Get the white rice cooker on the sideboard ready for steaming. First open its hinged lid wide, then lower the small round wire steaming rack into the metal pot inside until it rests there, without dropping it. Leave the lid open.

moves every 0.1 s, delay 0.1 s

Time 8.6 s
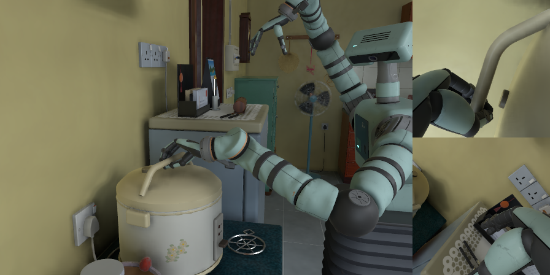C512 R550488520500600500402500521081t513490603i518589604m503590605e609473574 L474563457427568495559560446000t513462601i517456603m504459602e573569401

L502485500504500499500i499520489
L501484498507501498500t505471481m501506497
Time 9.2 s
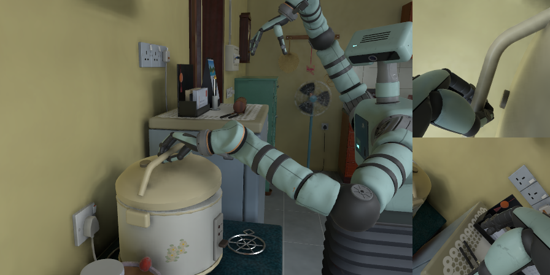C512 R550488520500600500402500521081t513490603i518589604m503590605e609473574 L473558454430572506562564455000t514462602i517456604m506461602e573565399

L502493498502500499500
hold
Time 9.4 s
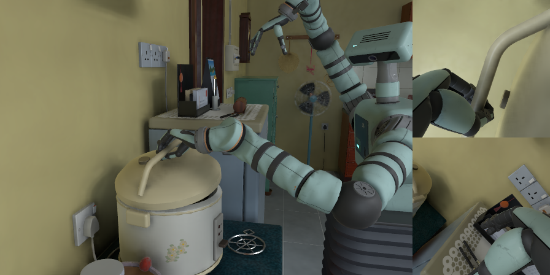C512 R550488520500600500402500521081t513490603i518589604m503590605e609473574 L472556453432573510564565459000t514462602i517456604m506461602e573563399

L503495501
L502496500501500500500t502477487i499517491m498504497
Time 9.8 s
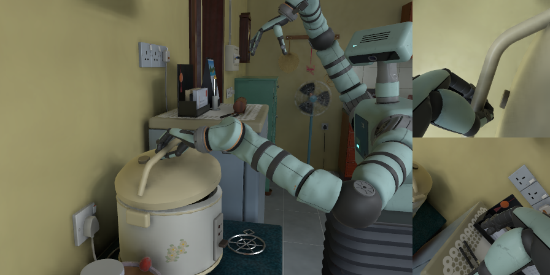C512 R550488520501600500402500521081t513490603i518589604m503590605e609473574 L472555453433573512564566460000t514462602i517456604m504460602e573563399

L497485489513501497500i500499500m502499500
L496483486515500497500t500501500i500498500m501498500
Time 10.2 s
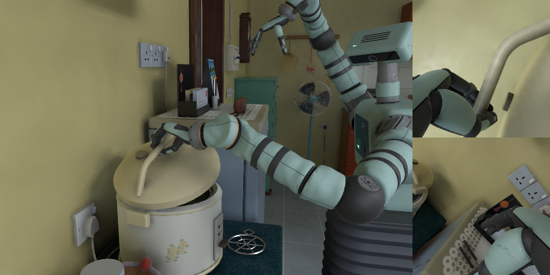C512 R550488520500600500402500521081t513490603i518589604m503590605e609473574 L470550449436572527567569473000t516467603i518454604m506458603e574561397

L494486482517500495500t497499499m501495500
L494487481517500495500m500497500
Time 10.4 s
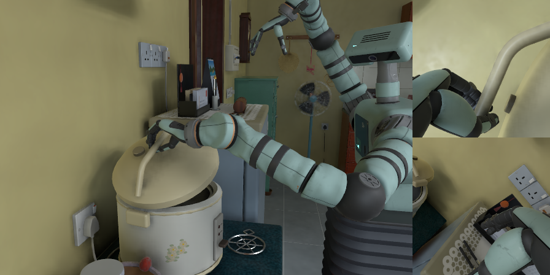C512 R550488520500600500402500521081t513490603i518589604m503590605e609473574 L468547445439570536570569482003t516470603i518453604m507456602e574559397

L494488481517499496500t496496498
L493490481517499496500t496495498
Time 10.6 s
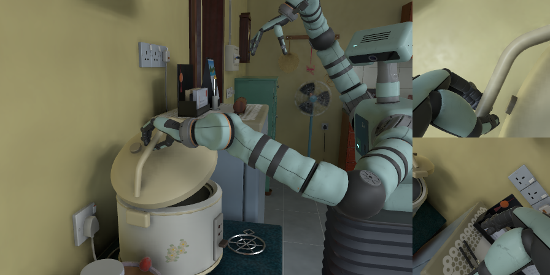C512 R550488520500600500402500521081t513490603i518589604m503590605e609473574 L467544442442567545572569491005t516471603i518452604m507454602e573558397

L493491480517499495500t496494498m500501500
L493493480517498494500t496493498
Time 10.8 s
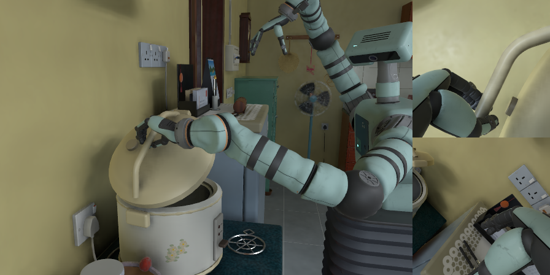C512 R550488520500600500402500521081t513490603i518589604m503590605e609473574 L465543438444563554575566501005t515471603i518452604m507454602e573558397

L493495480517498495500
L493496480517498495500t497493498
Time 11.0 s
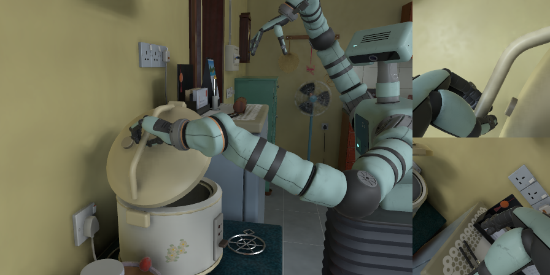C512 R550488520500600500402500521081t513490603i518589604m503590605e609473574 L463541434446558561578562510003t514470603i518453604m507454602e572558398

L492497479516497494500
L492498479516497494500t498493498
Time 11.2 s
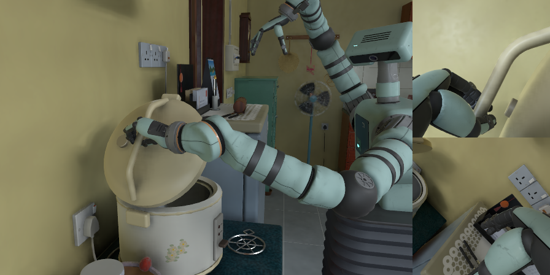C512 R550488520500600500402500521081t513490603i518589604m503590605e609473574 L461540430447552567580557519002t513469603i518453604m507454602e571559400

L492500480517497494500
L492501480517497494500t499494498
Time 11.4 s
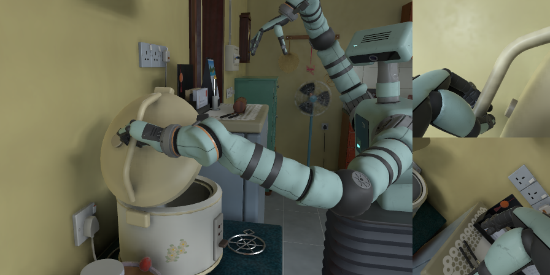C512 R550488520500600500402500521081t513490603i518589604m503590605e609473574 L459540426448546572582551527002t512468603i518453604m507454602e570559401

L492503481516497494500t500494498
L492504482516498494500
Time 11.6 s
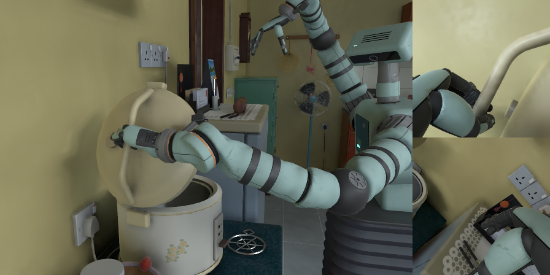C512 R550488520500600500402500521081t513490603i518589604m503590605e609473574 L457540421448539576584543535001t512467602i518453604m507454602e568559402

L492505481516497494500t501494498
L493505483515497494500t502495498
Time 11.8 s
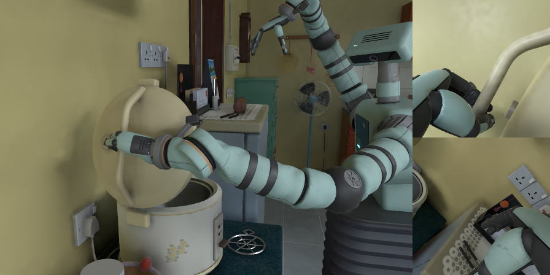C512 R550488520500600500402500521081t513490603i518589604m503590605e609473574 L455541417449532580585534541001t512467602i518453604m507454602e566558404

L494506485513498494500
L495506488511498495500
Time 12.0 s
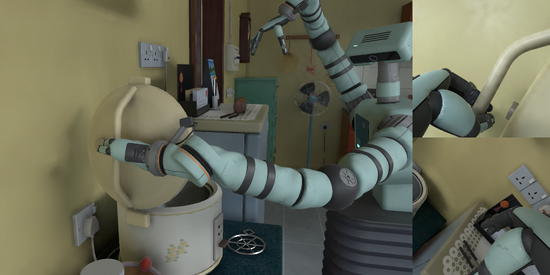C512 R550488520500600500402500521081t513490603i518589604m503590605e609473574 L454542414449525582585525545000t512466602i518453604m507454602e565558406

L497504491509498496500
L499502493507498497500t501501500i500496501m500496501
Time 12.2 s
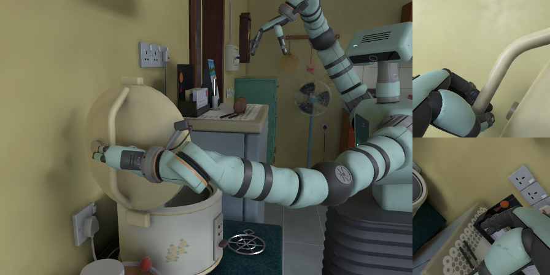C512 R550488520500600500402500521081t513490603i518589604m503590605e609473574 L452544411449520583586518548000t513465602i518453604m507454602e563556408

L500500496t501511502i500489501m500489502
L501499497t500516503i500487501m498487502
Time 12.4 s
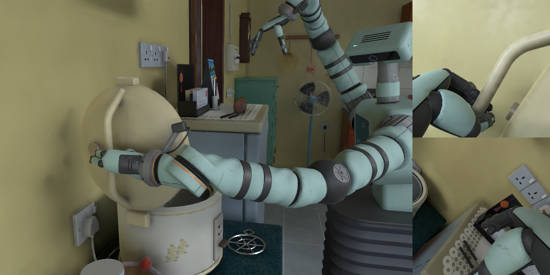C512 R550488520500600500402500521081t513490603i518589604m503590605e609473574 L451544410448518584585515550003t514467602i518450604m507452603e562556409

L502497498t500517502m499489501
L503497499t499509501m498494501
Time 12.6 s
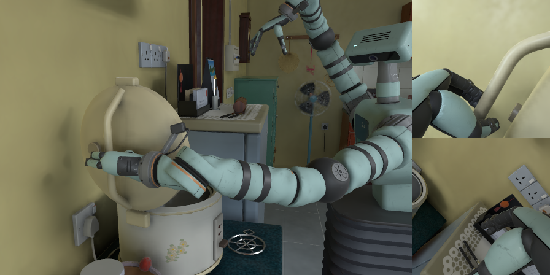C512 R550488520500600500402500521081t513490603i518589604m503590605e609473574 L451545409448518583585514550022t514477604i518441605m506443604e562555409

L503497499
L504497498i500499500m498498500
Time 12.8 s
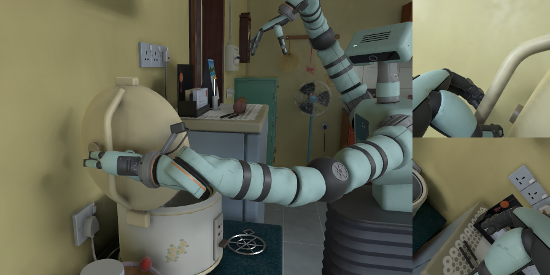C512 R550488520500600500402500521081t513490603i518589604m503590605e609473574 L451544408448518583585515550031t513483604i518439605m505439605e562555409

L509496492t499501500i500498500m499498500
L516495485
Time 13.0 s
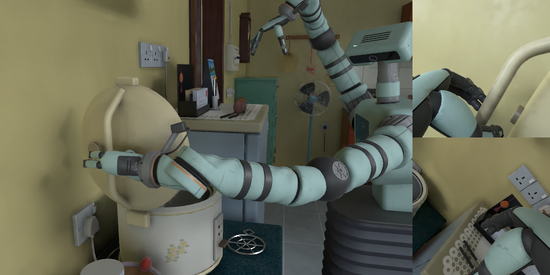C512 R550488520500600500402500521081t513490603i518589604m503590605e609473574 L452544407448518583585515550032t513483604i518439605m504438605e562554409

L522494481i500499500
L526494480
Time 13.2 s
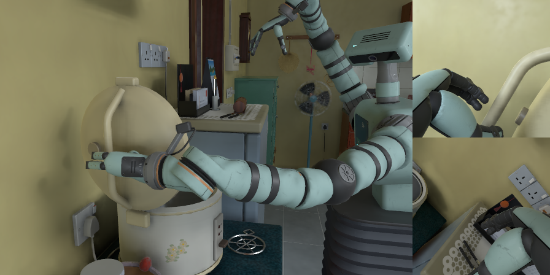C512 R550488520501600500402500521081t513490603i518589604m503590605e609473574 L455543403448518583585515550034t513484604i518437605m504438605e564555406

L525495484
L521497489
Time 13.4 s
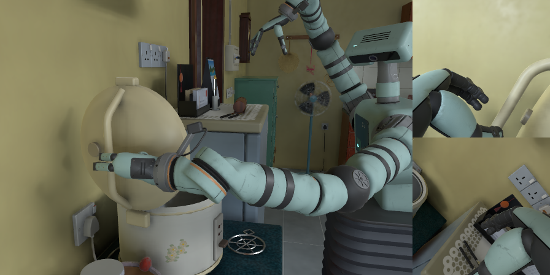C512 R550488520500600500402500521081t513490603i518589604m503590605e609473574 L461543398448518583585515550034t512484604i518437605m504437605e568557402

L513497495
hold
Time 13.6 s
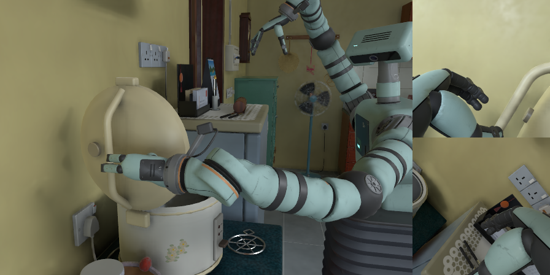C512 R550488520500600500402500521081t513490603i518589604m503590605e609473574 L464542396448518583585515550034t512484604i518437605m504437605e572558398

hold
hold
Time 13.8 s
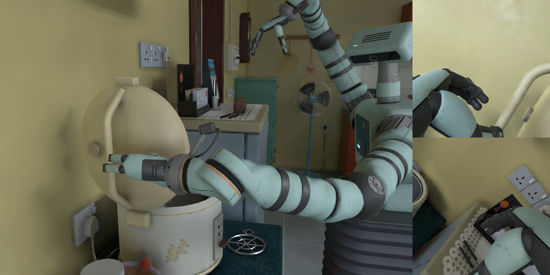C512 R550488520500600500402500521081t513490603i518589604m503590605e609473574 L465542396448518583585515550034t512484604i518437605m504437605e573558397

hold
Lt500503501i499496501m500503499
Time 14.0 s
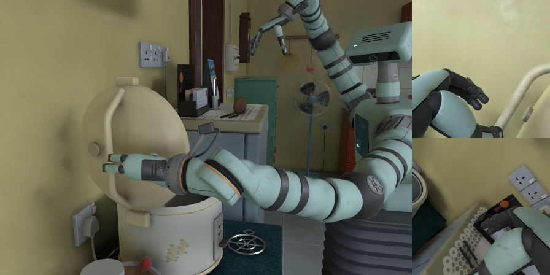C512 R550488520501600500402500521081t513490603i518589604m503590605e609473574 L464542396448518583585515550034t512484604i518437605m504437605e573558397

Lt500511502i498488502m500516489
Lt500519500i496480500m501522475
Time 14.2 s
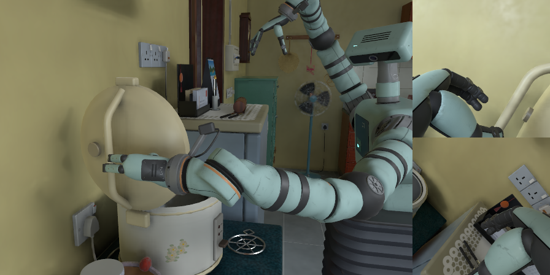C512 R550488520500600500402500521081t513490603i518589604m503590605e609473574 L465542396448518583585515550036t512486605i517435606m504440604e573558397

Lt500521498i496479498m502520463
Lt500516497m502510473
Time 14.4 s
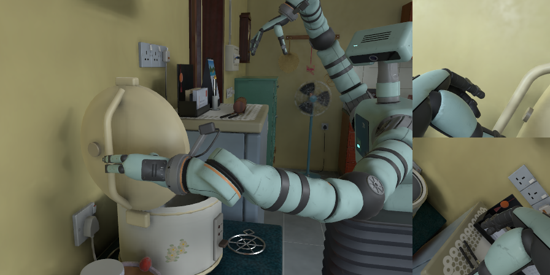C512 R550488520500600500402500521081t513490603i518589604m503590605e609473574 L465542396448518583585515550046t512498606i515421606m504457586e573558397

hold
Lm500501495
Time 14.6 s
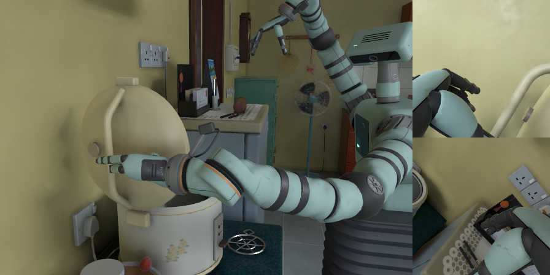C512 R550488520500600500402500521081t513490603i518589604m503590605e609473574 L464542396448518583585515550058t512508604i513413605m505463567e573558397

Lm500500496
hold
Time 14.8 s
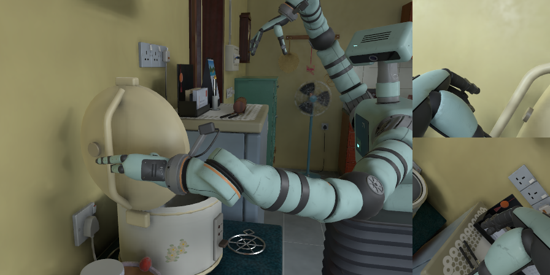C512 R550488520500600500402500521081t513490603i518589604m503590605e609473574 L464542396448518583585515550059t512510603i513413604m505464565e573558397

L507498498499501500500t500492501i499505501
L517499493496501499500t500488497i499510496
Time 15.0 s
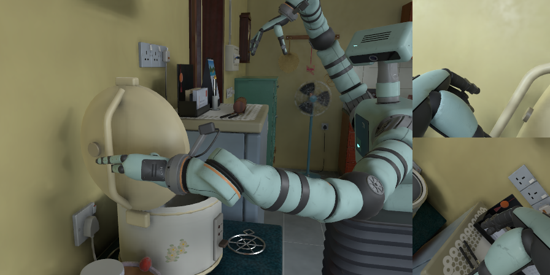C512 R550488520500600500402500521081t513490603i518589604m503590605e609473574 L465542396448518584585515550059t512510603i513413605m505463563e573558397

L529501488493502498500t501485490i500512491
L540506485490504498500t500487487i500509488
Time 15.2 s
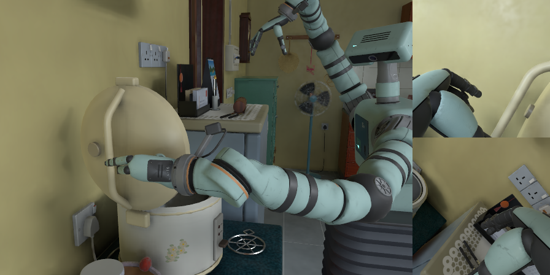C512 R550488520501600500402501521081t513490603i518589604m503590605e609473574 L469543393449522583586516549045t512500603i512423605m505463562e576559395

L546512486487505497500t500492491i500507491e538502477
L548518490486505497500t500494499i501506499m500500499e542504478
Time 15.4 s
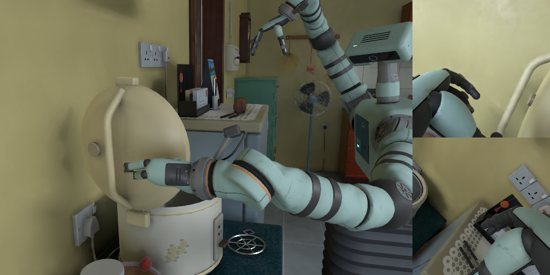C512 R550488520500600500402500521081t513490603i518589604m503590605e609473574 L478545389452530582588518545033t513492594i513429596m505463562e583560390

L547523496486506497500t500501499i500500498m499500500e542506482
L545527504486506496500t500498499i500500499e542508486
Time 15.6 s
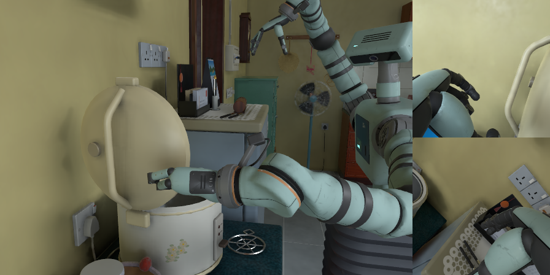C512 R550488520500600500402500521081t513490603i518589604m503590605e609473574 L488550387455539580589521540029t513489593i513432595m505463562e592560385

L542530512487506496500t500490498i501510497m500500498
L539531519486506497500t500501499i500499498m501500500
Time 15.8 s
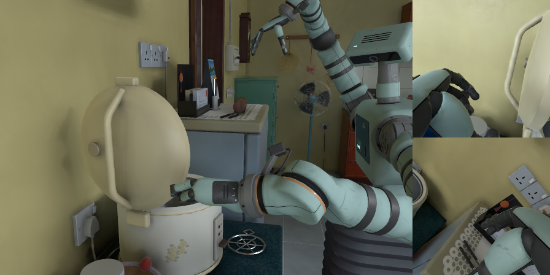C512 R550488520501600500402500521081t513490603i518589604m503590605e609473574 L497557388459549577591522534029t513489592i513432593m505463562e602562381

L535531524486506497500t500499499i500502498
L532531530486506496500t500504499i499496499m500500501
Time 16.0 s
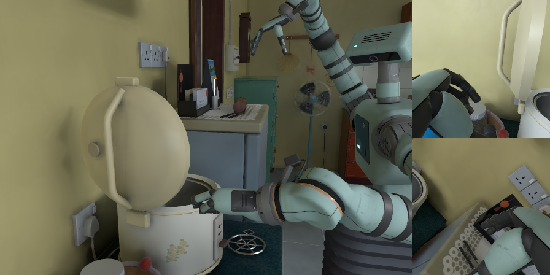C512 R550488520501600500402501521081t513490603i518589604m503590605e609473574 L505565392463558573593524528025t513486592i513435592m505463561e611564379

L529531535486506496500
L526529539486505496500i500498500
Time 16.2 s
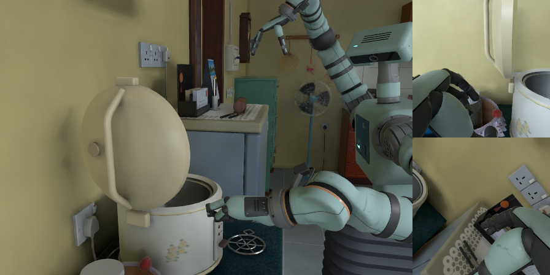C512 R550488520501600500402500521081t513490603i518589604m503590605e609473574 L512572399468566568595524522026t513488591i513434591m505463562e618566379

L523527541487505496500
L521525544487506496500
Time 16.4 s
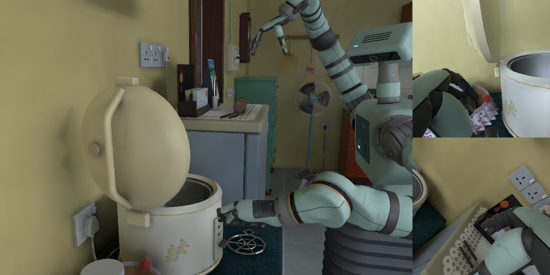C512 R550488520501600500402500521081t513490603i518589604m503590605e609473574 L518579407472574561596524516028t513489591i513433591m505463562e624565378

L519524546486506496500
L517523547486506497500
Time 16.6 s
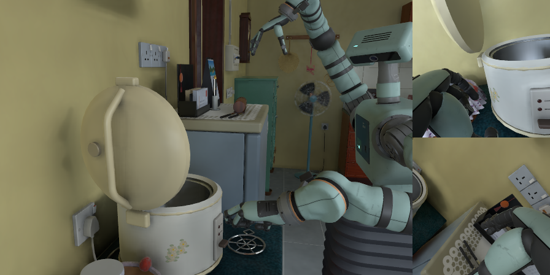C512 R550488520500600500402500521081t513490603i518589604m503590605e609473574 L522585416476581554597522510028t513489591i513432591m505463562e626563377

L515521549487505497500e488495499
L514520550487505496500e479500501
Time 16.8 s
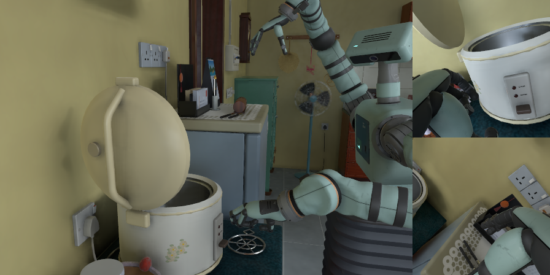C512 R550488520500600500402500521081t513490603i518589604m503590605e609473574 L526591426480586546598521504028t513489591i513432591m505463562e626560377

L512519551486505496500e470504503
L511517551486505496500e462506506
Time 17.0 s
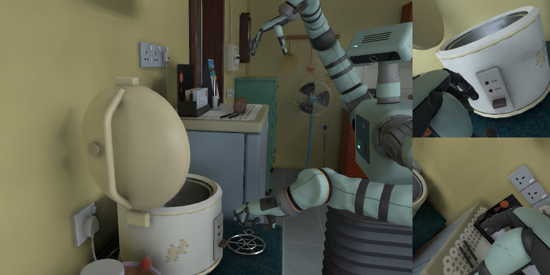C512 R550488520500600500402500521081t513490603i518589604m503590605e609473574 L529596437484591538598518498028t513489591i513432591m505463562e621560377

L510516551486505497500e455511511
L509516552487505497500e450520518
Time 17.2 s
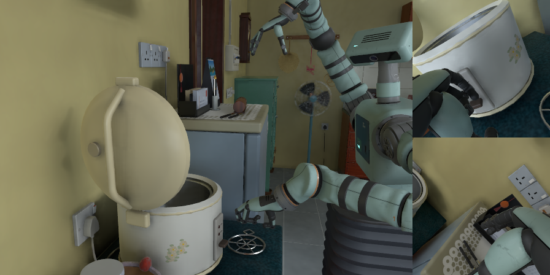C512 R550488520500600500402500521081t513490603i518589604m503590605e609473574 L531600448487595528599515493028t513489591i513432591m505463562e613562378

L508516553487505496500e447532527
L506515553486505496500e446538538
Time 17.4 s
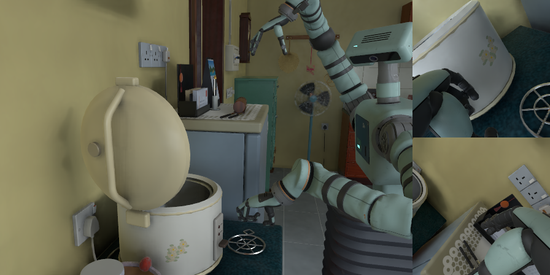C512 R550488520500600500402500521081t513490603i518589604m503590605e609473574 L533604459490598518598513488028t513489591i513432591m505463562e602566382

L505514553488505497500
L504514552491504498500
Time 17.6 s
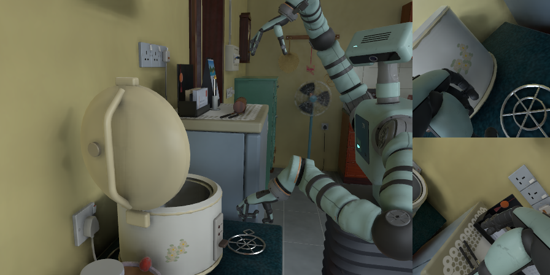C512 R550488520500600500402500521081t513490603i518589604m503590605e609473574 L534608470493599509598509484028t513489591i513432591m505463562e591575391

L504514547494503498500
L502513539
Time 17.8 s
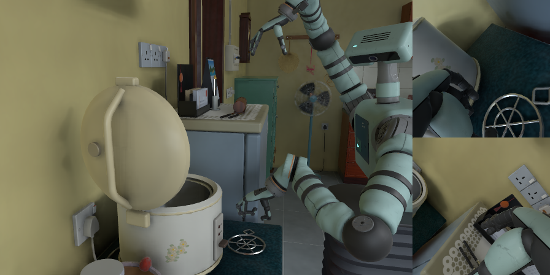C512 R550488520500600500402500521081t513490603i518589604m503590605e609473574 L535612481494600503598506481028t513489591i513432591m505463562e582583402

L499512529
L498511518
